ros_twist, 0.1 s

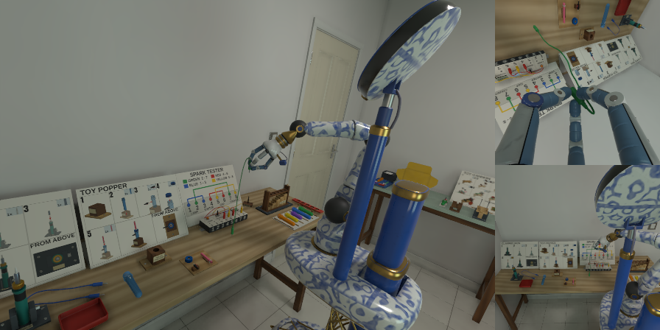R 394 209 403, 46 55 -70, 35 61 71, 12, tips 0 -19 147, 12 0 143, -10 1 143. Base. Camera -314 988 711, 65 -70 -29, -70 -70 13

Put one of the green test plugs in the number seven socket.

twist: {linear: {x: 0.082, y: -0.060, z: -0.209}, angular: {x: -0.03, y: -0.03, z: -0.04}}
gripper: {position: 0.000}
thumb: {thumb_x: 0.000, thumb_y: 0.000, thumb_z: 0.000}
index: {index_x: 0.000, index_y: 0.000, index_z: 0.000}
middle: {middle_x: 0.000, middle_y: 0.000, middle_z: 0.000}
cmd_vel: {linear: {x: 0.000, y: -0.003}, angular: {z: 0.00}}
